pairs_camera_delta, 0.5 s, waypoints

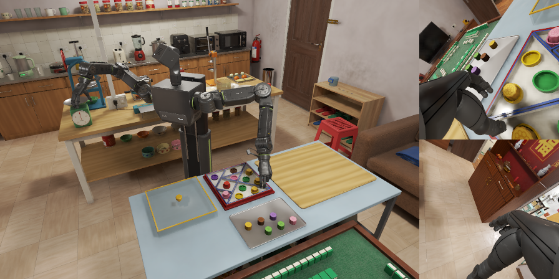R -723 -207 1472, 4 86 50, -44 47 -76, 81, tips 13 -10 103, 18 89 104, 3 90 105, -11 90 102, -24 88 86. L 269 222 1325, 4 86 51, 3 -51 86, 52, tips 13 -7 104, 20 -71 105, 5 -71 106, -8 -35 54, -18 -33 48. Base. Camera 934, -4 -86 -50

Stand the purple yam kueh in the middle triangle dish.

R: position x=+0 y=+1 z=-1 rotation rx=+0.0 ry=+0.0 rz=+0.0 | L: position x=+21 y=+93 z=-142 rotation rx=+0.3 ry=+6.2 rz=+3.2 grip=-1 thumb thumb_x=+0 thumb_y=+0 thumb_z=+0 index index_x=+0 index_y=+0 index_z=+0 middle middle_x=+0 middle_y=+0 middle_z=+0 ring ring_x=+0 ring_y=+1 ring_z=+1 little little_x=+0 little_y=+0 little_z=+2 | base forward=+0 left=+0 turn_left=+0.0
